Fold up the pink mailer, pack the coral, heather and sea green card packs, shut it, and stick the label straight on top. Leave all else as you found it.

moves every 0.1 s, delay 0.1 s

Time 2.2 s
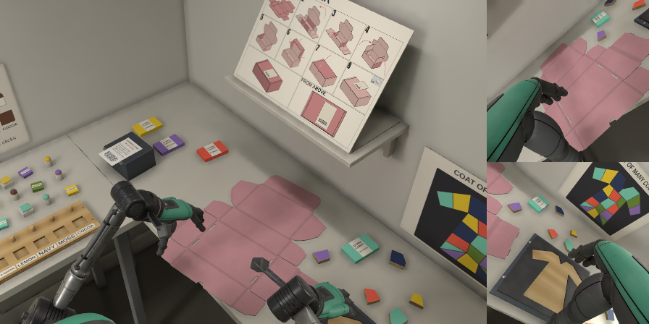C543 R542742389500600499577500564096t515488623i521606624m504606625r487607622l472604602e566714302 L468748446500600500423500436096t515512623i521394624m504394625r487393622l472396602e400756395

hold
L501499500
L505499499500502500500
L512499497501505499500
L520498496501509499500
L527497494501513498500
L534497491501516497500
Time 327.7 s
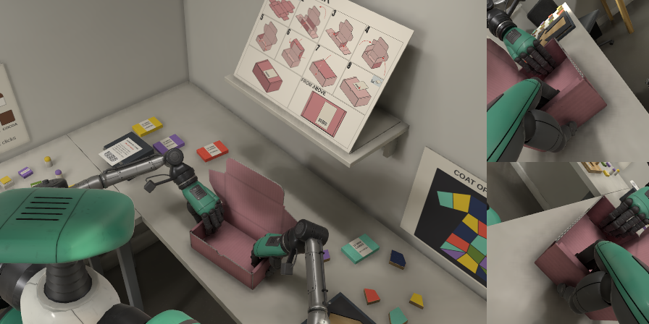C543 R519789452501600500410501544003t517540622i520559626m504556624r488553621l473554608e537744362 L478787486511599489431516571003t516458621i520440624m504441624r488441620l472441609e386741472

R498493501500508500500t500499500i500501500m500501500r500501500l500501500e505497493 L502503499506500506500t504469482m501511495r500503499l500503499
R498488501500508501500t500500499i500502500m500502500r500502500l500502500 L502503499507500506500
R498487501501507501500t500500499i500503500m500502500r500503500l500503500 L501505498507500507500
R498491501501505501500t500500499i500503500m500503500r500503500l500503500 L501506498506500507500
R500495501500503500500t499493500i500508500m500508500r500510500l500509501 L501506499504500505500
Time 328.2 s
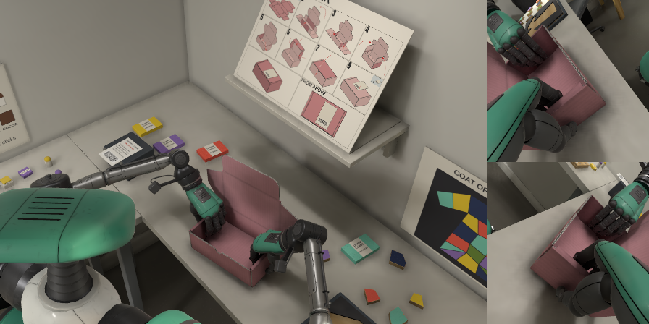C543 R518785452500600500416500554011t517535623i520562626m504559625r488556621l473556608e538743360 L478787486502600499430502572003t515459622i520441624m504442624r488442620l472444609e387739473

R500496501t498485501i500512500m500514501r500515500l499513501
R500489501t498482501m500513501l498516501
R500480500t499490501r500510500l500511500
R500468500t500498501i501502500l500507500
R499462501501502500500
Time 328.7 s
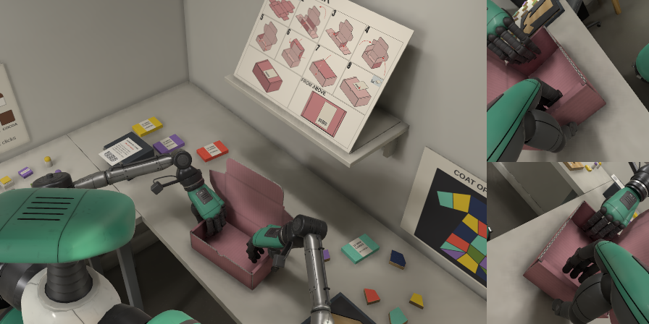C543 R518778452500600500417500555041t515518624i520574626m503574626r488573621l472574609e539742360 L479787486500600501430499572003t516459622i520441624m504442624r488442620l472444609e388738474

R496465501502505501500
R493475501503510502500
R489487501505514502500
R486495502506517502500 Li500519492m500510497r500503499
R485498503507519502500
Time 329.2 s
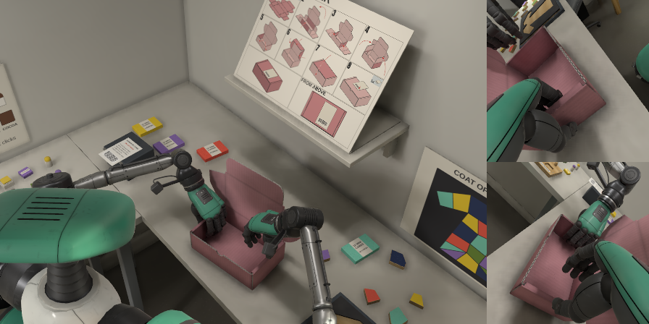C543 R514765453499600506426495567040t515519625i521574626m503574626r488575621l472576609e541739357 L479787486500600501430499572003t516459622i520441624m504442624r488442620l472444609e388738474

R484499503507519502500
R484499502507519502500
R485499502507519502500
R484499502507519503500
R484499502507519503500
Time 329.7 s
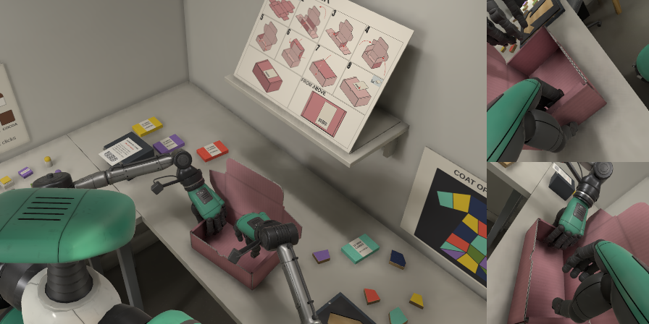C543 R506764454500598519453484587040t515519625i521574626m503574626r488575621l472576609e541742348 L479787486500600501430499572003t516459622i523441624m504442625r488443620l472444608e388738474

R484499502507519502500
R484499503507519502500
R483499503507519502500
R483500503507519502500
R483499503507519502500
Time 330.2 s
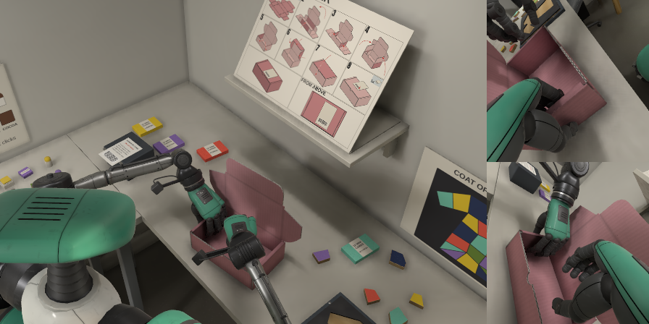C543 R498763456504595530484471594040t515519625i521574626m504574626r488575621l472576609e538748346 L479787486500600501430499571003t516460622i523441624m504442625r488443620l472444608e388738474

R484499503507520502500e483521511
R484499503507520502500
R484499503507519502500
R483500503507519502500
R484499503507519501500
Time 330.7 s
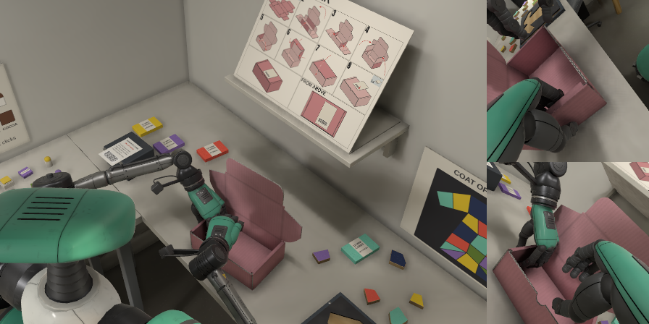C543 R490763457512591539517459590040t515519625i521574626m504574626r488575621l472576609e529759352 L479787486500600501430499571003t516459622i523441624m504442625r488443620l472444608e388738474

R486498503506517501500 Lt502468482i497518492m501510495r500504498
R489499502504513501500
R494500502502507501500
R498501501501503500500
Li501519492
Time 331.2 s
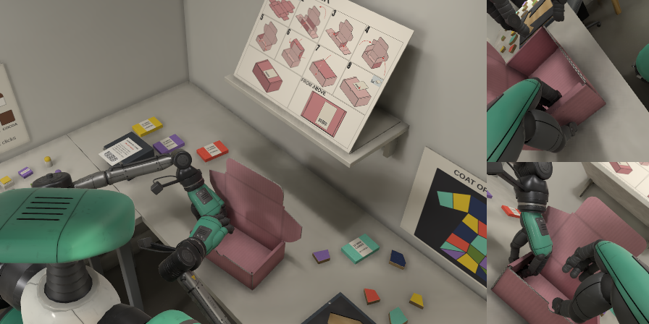C543 R484762458519588543537453580040t515519625i521574626m504574626r488575621l472576609e518767359 L479787486500600501430499572003t515459622i519441624m505442625r487443620l472444608e388738474

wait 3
L499506500
R501501502
R502501502
hold
hold
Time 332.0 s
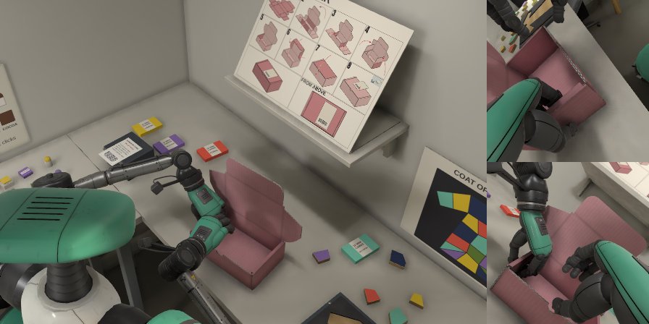C543 R484762459520588543537453580040t515519625i521574626m504574626r488575621l472576609e517767360 L479787486500600501430499572003t515459622i520441624m505442625r487443619l472444608e388738474

hold
Rt504502500i500504500m500501500
Rt528514498i501522499m500512502r500505501l500501500
Rt548536486i503547489m500531502r499520501l498509499
Rt547555469i504554478m501563487r497542496l494521495 Lt502469483m500510496
Rt519563457i504541476m501562477r496554483l490535485
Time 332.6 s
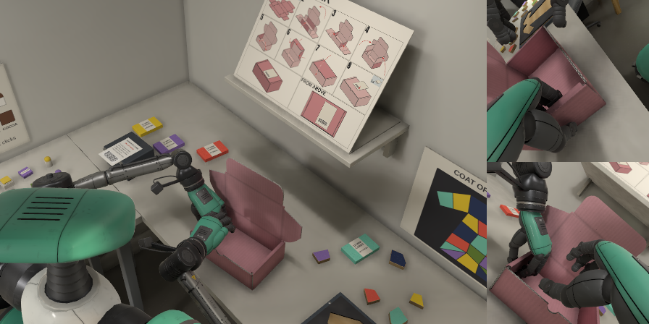C543 R485762459520588543537453580047t556542618i523610621m503598629r487589623l471582609e517767359 L479787486500600501430499572003t515459622i520441624m505442625r487443619l472444608e388738474

Rt493551462i502521483m501536482r497541481l491534479
Rt486529478i501510490m500511491r498521486l495521485
Rt493509493i499501499m500499500
Rt497493506i494478518m499477513r500493505l500499500
Rt493478513i491445530m499431513r502454517l502477514
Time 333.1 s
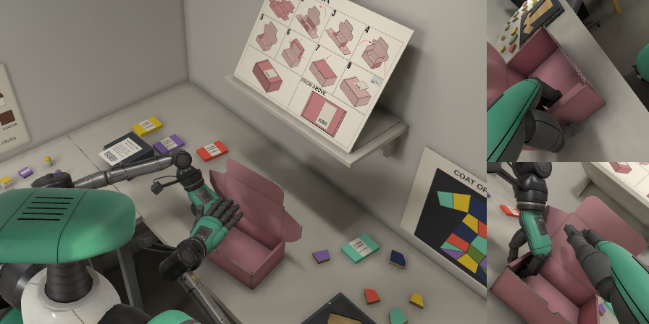C543 R485762459520588543537453580026t560601575i525640600m504645610r483638604l461620589e517767359 L479787486500600501430499572003t515460622i520441624m504442625r487443619l472444608e388738474

Rt482465512i493420522m501406479r505414497l509441510
Rt470457501i498431507m503428454r506417459l515426480
Rt472464495i501461497m502469457r505453447l512447459
Rt481477493i501486497l509481463
Rt492491497i500496499m500499494
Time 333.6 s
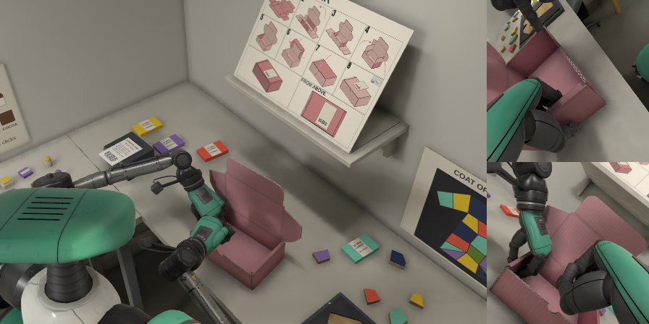C543 R485762459520588543537453580000t528550585i518552626m506544578r490540572l476539569e517767359 L479787486500600501430499572003t515460622i520441624m504442625r487443619l472444608e388738474

Rt496498497i500497499m500500497r500500497l501500495
R490503507501500499500t499499499
R471508518504500498500t499499499e482505520
R462513527505500498500t499499499e475506527
R469515531504500498500
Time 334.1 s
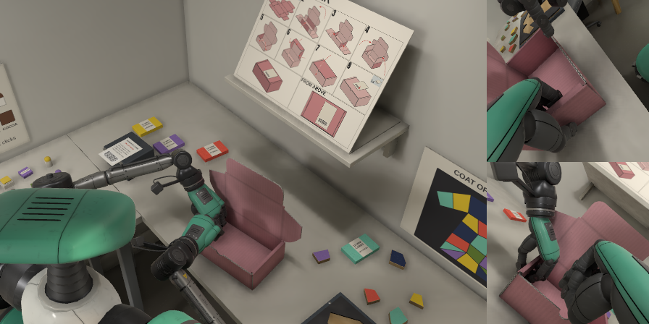C543 R478764463521586546536450578000t522545581i518548625m506544574r490540566l478539560e514768363 L479787486499600501430499572003t515460622i520441624m504442625r487443619l472444608e388738474

R483516530
R494516526501500500500
R501516518
R503515510 L499505500
R503514505 L499504500
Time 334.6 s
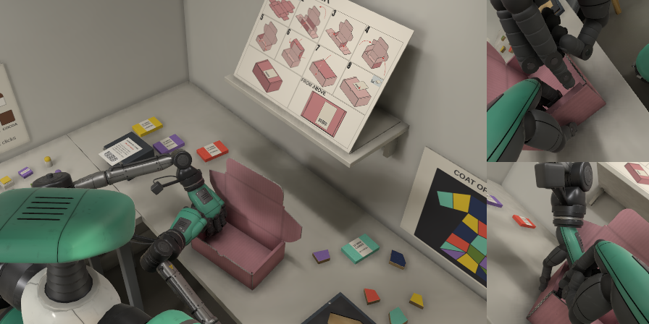C543 R472772476523585548536447577000t521544580i518548625m506544574r490540566l478539560e506769372 L479787486500600501430499572003t515460622i520441624m504442625r487443619l472444608e388738474

R502511502i500498499
R502512501
L500503500
hold
Ri500498500 Lt502469484r501505498
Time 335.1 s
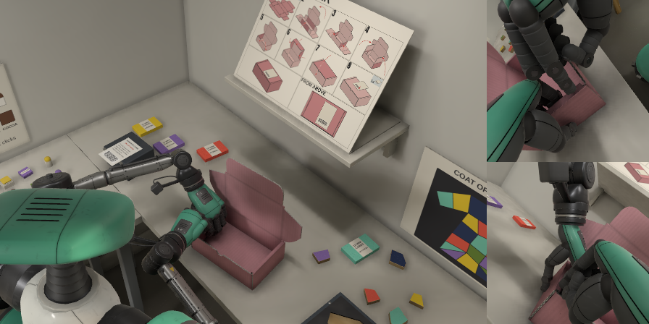C543 R472773476523584550535446576000t521544580i517548624m506544574r490540566l478539560e506769371 L479787486499600502430498571003t515460622i520441624m504442625r487443620l472444608e388738474

hold
Ri500497499 Lt501472486i501517493m500509496
Ri500498499 Lt500479490i501513495m500507497r500504498l500499500
Lt498486494i500508497m500504498r500503498
Ri500499500 Lt497490496i499505498r500502499
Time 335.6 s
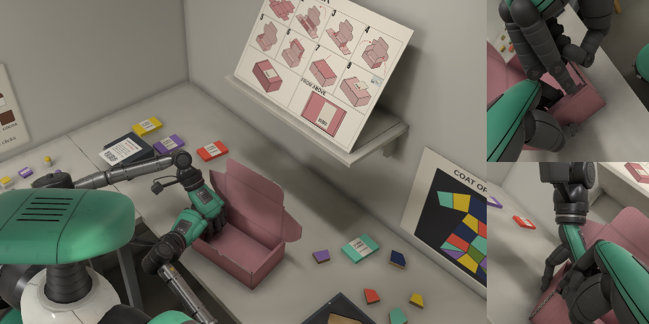C543 R472773476522584550535446576000t521544580i517548624m506544574r490540566l478539560e506769371 L479787486499600502430498571003t515460622i522441624m504442625r487443620l472443608e388738474

Ri500501500 Lt498492497i500504499m500502499r501501500
Ri499500500 Lt499493498r501500500
Ri500499499 Lt499494498i500504499
Ri500501500
R503511502 Lt500494498r500499500l500499501
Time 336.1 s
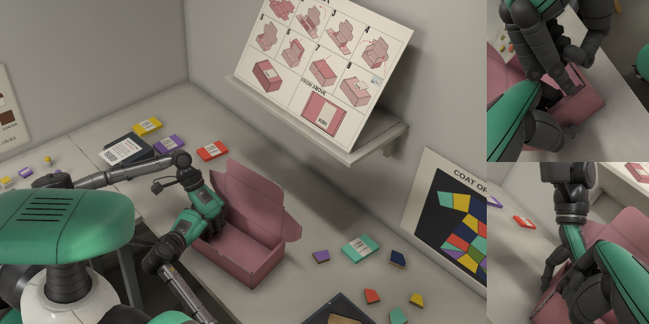C543 R472773476522584550535446576000t521544580i517549624m506544574r490540566l478539560e506769371 L479787486499600502430498571005t514461623i522440624m503441625r488442620l472443608e388738474

R503513502i499503501 Lt500495499
R503515502i500496499 Lr500497501
R503517502i501495498 Ll500501500
R503518502i501493497
Ri501492497
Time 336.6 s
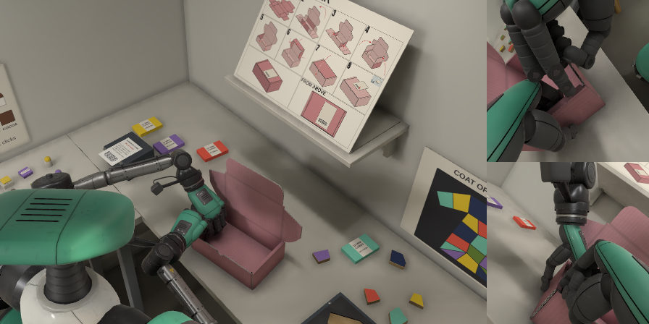C543 R471773476522583550535445576000t521544580i517550625m506544574r490540566l478539560e506770370 L479787486499600502430498571006t514462623i522440624m503441625r488440621l472442609e388738474

Ri502490496 Ll500501500
Ri502489496
Ri502488495 Lt501494498
Ri502487495
Ri503486494
Ri503485494
R503517502 L500502501t500496499i500502500m500502500
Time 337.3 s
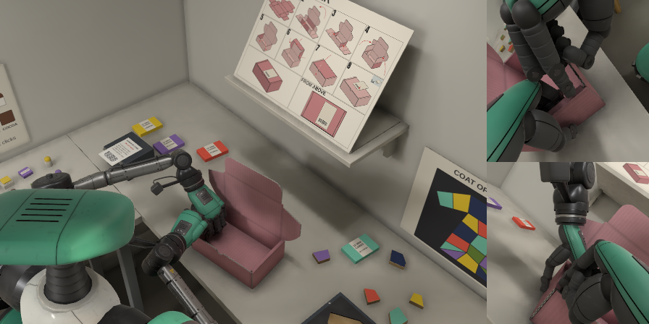C543 R472773476523583551535444575000t521544580i521550625m506544574r490540566l478539560e506770370 L479787486499600502430498571006t514462623i522441624m503442625r488439621l472443609e388738474

R503513501 L500498500t500499500i500501500m500500501
R503510501i503485493e503498502 L500495501499500500500t500501500i500499500m500499500r500499500l500499500
R502507501i503486494 L500492501499501499500t500501500i500499500m500498500r500498500l500498500
R501506500i503487494 L501491501499501499500t500502500i500498500m500498499r500497500l500497500
L501492500t500502500i500497500m500497500r500497500l500497500
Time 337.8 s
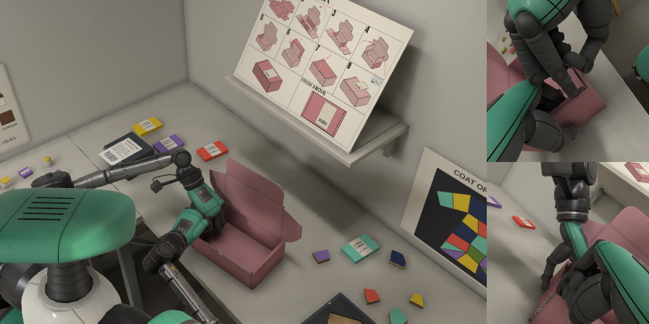C543 R472773477522584550536446576000t521544580i518546624m506544574r490540566l478539560e507769371 L478785486500600501431499572009t514463623i522439625m503440626r488438621l472442609e388738474

R501506499 L501493500t500508500i500493500m500492500r500493500l500492500
Ri502490495 L500496500t501514501i500487500m500487500r500488501l500487500
L500495500t501519501i500483501m501484500r500483501l500483500
L499488500t501520501i499481501m501483500r500482501l498479500
R501505499 L499477500500500499500t500520500i499482500m501483500r500483500l500483500
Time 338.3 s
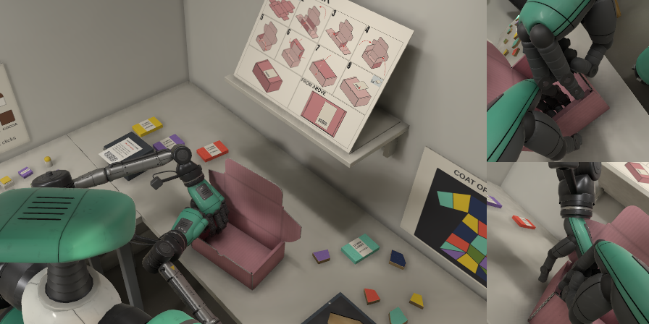C543 R472773477523584549536446576000t521544580i518545623m506544574r490540566l478539560e507769371 L479782486499600500431499572043t515480624i522422626m504423626r488421622l472424610e388737474

R500500497 L498465500t500519500i500483500m500483500r500483500l501486497
R500493492 L495459501i500490500r500490500l502492497e495483506
R504485484 L485461504i500497500l501493497
R509478477499499500500i499503502 L476470506l500495498
R516479471497497501500i498508504 L474481506
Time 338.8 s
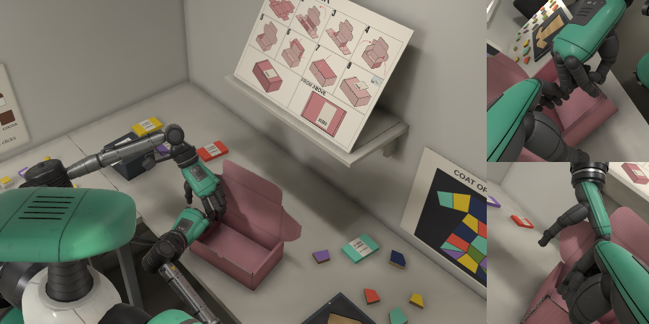C543 R473769472522585548536447577000t521544580i519537619m506544574r490540566l478539560e508769370 L475765487500600501431500572084t515503625i521403626m504404626r488403622l473405606e385730476

R523483470494495501500i498508503 L480490504
R530488473490492502500e532487476 L489497502
R534491478487489503500e536481477
R536493480486487504500
R536494481485486504500
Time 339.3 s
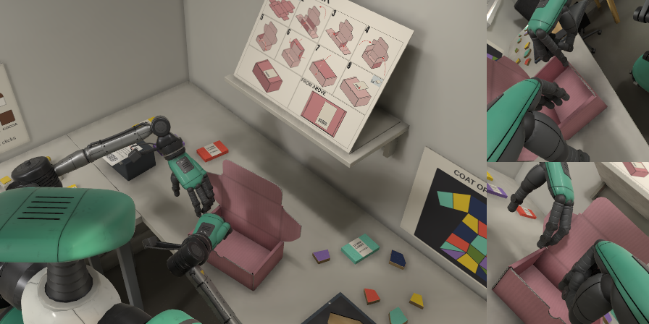C543 R488762458512593535524463589000t521544580i518545623m506544574r490540566l478539560e524762357 L468761488500600500431500572084t515503625i521404626m504404626r488403622l473403606e378729477

R534494481485487504500 L500500500
R530493483487488504500i499504501
R522495488491491503500
R514497493494494502500i500502501
R506500497
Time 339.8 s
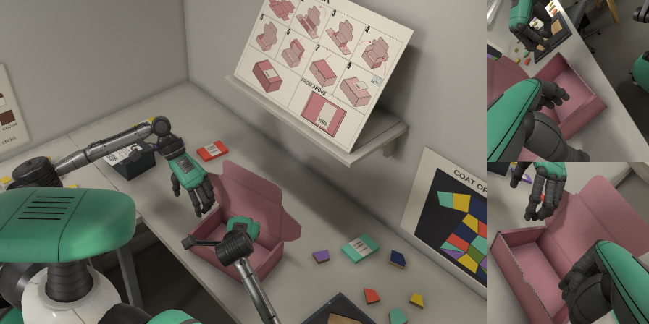C543 R500760450503598519510480598000t521544580i518546624m506544574r490540566l478539560e533754350 L468761488500600500431500572084t515503625i521404626m504404626r488403622l473403606e378729477

hold
Ri500501500
hold
hold
hold
R499500499
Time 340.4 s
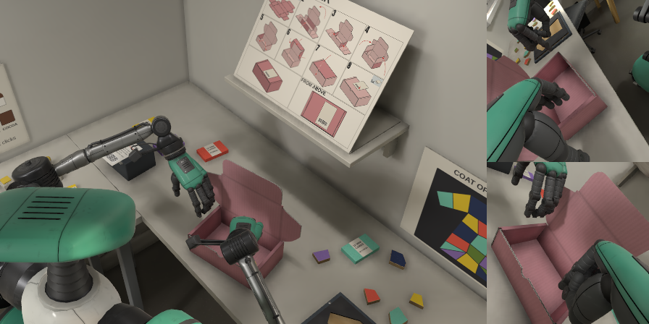C543 R501760450502598518508482598000t521544580i518545624m506544574r490540566l478539560e534752349 L468761488500600500431500572084t515503625i521404626m504404626r488403622l473403606e378729477

R499499499 L499499499
R499499499
hold
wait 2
Rt500501503i499507502m500500501
Rt499497522i498521505m500502516r500499508l500499502
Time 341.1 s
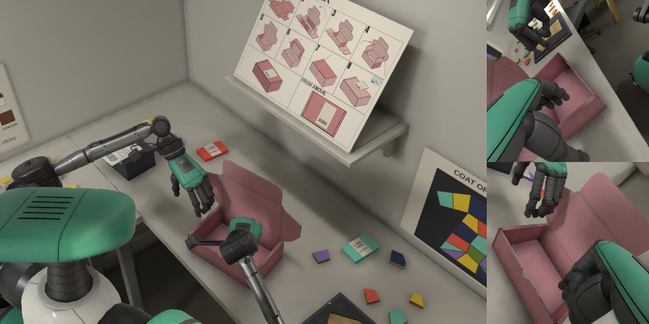C543 R501760450502598517508482598000t521544580i518545624m506544574r490540566l478539560e534753349 L468761488500600500431500572084t515503625i521404626m504404626r488403622l473403606e378729477

Rt496477540i499541504m499514536r500502529l501499519
Rt495453538i502547500m498545546r498530551l498516542
Rt496452521i504539496m499558533r496557545l493549543
Rt498468504m500546513r496561523l493560522
Rt499485498i502513497m500520502r500538503l496545500
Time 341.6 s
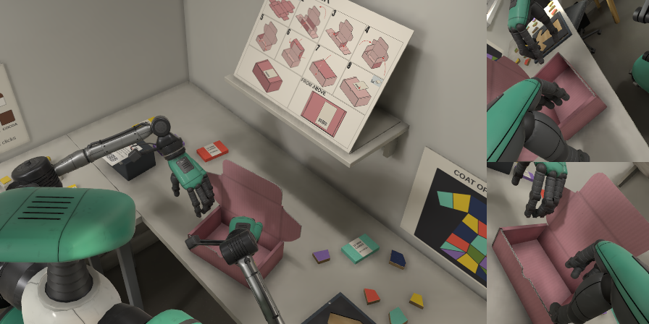C543 R501760450502598518508482598070t516503625i519593628m504584625r487567619l475556604e534753349 L468761488500600500431500572084t515503625i521404626m504404626r488403622l473403606e378729477

Rt500493498m500507499r501516498l500521494
Rl501509496
Rl501505498
hold
hold
